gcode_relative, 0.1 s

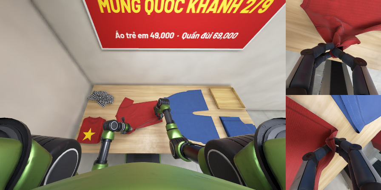R 421 -167 861, -42 -20 -89, -59 -69 43, 0, tips 0 -7 146, 12 3 147, -12 3 147. L 275 134 947, 0 0 -100, 18 -98 0, 0, tips 0 5 141, 12 -7 144, -12 -6 144. Base. Head 0 57. Camera 102 0 1788, 54 0 -84, 0 -100 0

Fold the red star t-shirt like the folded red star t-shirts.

T1 G91 G1 X-4.4 Y-1.9 Z1.6 A1.0 B-1.8 C-1.7 S0.0
